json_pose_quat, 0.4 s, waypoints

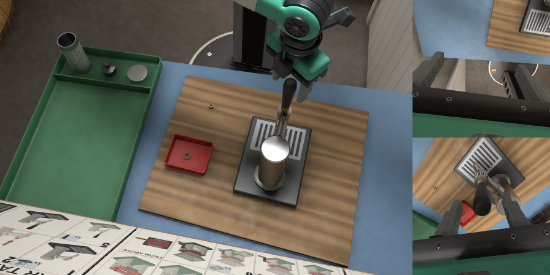R 553 209 1104, 0 0 -100, 57 82 0, 60. L 499 469 1219, 0 0 -100, 0 -100 0, 110. Camera 1019 225 1785, -41 -19 -89, -30 95 -6
{"right": {"position": [0.553, 0.209, 1.104], "rotation": [0.000, 0.300, 0.954, -0.001], "gripper": 0.060}, "left": {"position": [0.499, 0.469, 1.219], "rotation": [0.001, 1.000, 0.000, -0.001], "gripper": 0.110}}

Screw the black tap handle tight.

{"right": {"position": [0.528, 0.188, 1.172], "rotation": [0.000, 0.299, 0.954, 0.000], "gripper": 0.100}, "left": {"rotation": [0.000, 1.000, 0.000, 0.000]}}
